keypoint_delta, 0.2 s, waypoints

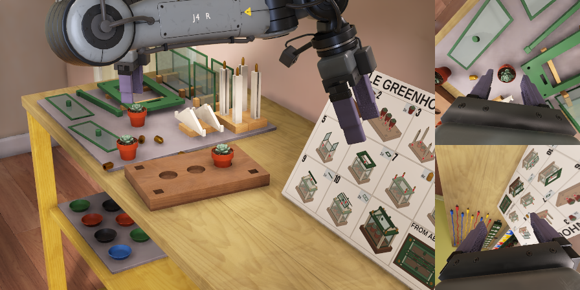R 228 427 1012, 35 92 -15, 39 0 92, 94. L -209 596 1601, 0 100 0, 24 0 97, 60. Base. Camera 688, 0 42 91, 100 0 0

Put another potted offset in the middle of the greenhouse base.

R501500500499499500497501500 L509533498501501499501501499 B500500500
